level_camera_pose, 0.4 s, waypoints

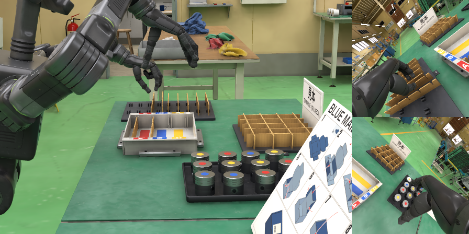R -21 212 1322, 0 100 0, 98 0 18, 96, tips 15 -12 123, 21 106 124, 4 106 125, -13 107 122, -28 104 102. L -91 389 1870, 31 95 1, -95 31 5, 13, tips 15 -33 125, 23 -61 125, 6 -61 125, -10 -40 66, -21 -39 60. Base. Camera 486, 0 26 97, 100 2 0
R495553581500600500598500518096t500500500i500500500m500500500r500500500l500500500 L477597717531595501405531505013t500500500i500500500m500500500r500500500l500500500 B500500500

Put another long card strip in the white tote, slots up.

L477604730536593500407536505013r500500501l500500499
